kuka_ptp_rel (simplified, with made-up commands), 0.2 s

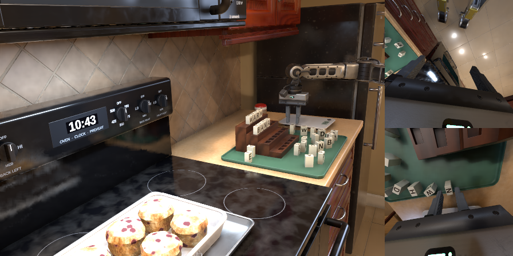R joints 91 104 -89 90 -90 92 -58, 270 -605 64, 0 0 -100, 70 -72 0, 29. L joints 127 14 -83 103 -51 96 -86, 280 -12 276, 0 0 -100, 0 100 0, 110. Torso joints 422. Camera 1006 612 470, -22 -93 -29, -97 25 -6

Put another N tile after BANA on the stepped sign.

R: PTP_REL {A1 -0.18, A2 0.07, A3 -0.31, A4 0.04, A5 0.04, A6 -0.48, A7 -0.02}
